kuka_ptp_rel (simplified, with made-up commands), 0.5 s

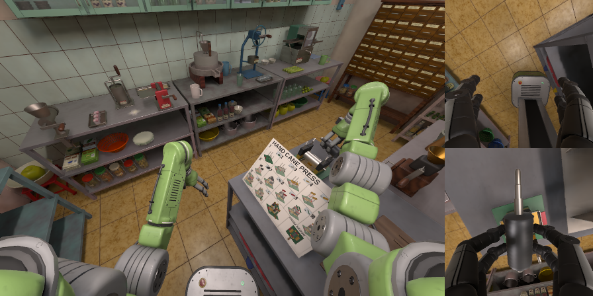R joints 30 50 44 20 58 -147 -76, 593 -502 208, 0 -2 -100, -24 97 -2, 40, tips 18 -27 146, 18 29 146, -18 29 146, -18 -27 146. L joints -8 -37 96 54 118 150 -144, 435 148 87, 0 0 -100, 0 -100 0, 126, tips 18 74 147, 18 -74 147, -18 -74 147, -18 74 147. Torso joints 674. Base. Camera 116 -2 701, 69 1 -72, 1 -100 0

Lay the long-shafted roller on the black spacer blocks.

R: PTP_REL {A1 -2.68, A2 8.15, A3 -12.28, A4 1.75, A5 -2.17, A6 3.62, A7 -12.17}
R: GRIP(25.1)
L: PTP_REL {A1 -0.05, A2 -0.20, A3 0.08, A4 0.17, A5 -0.04, A6 0.02, A7 0.03}
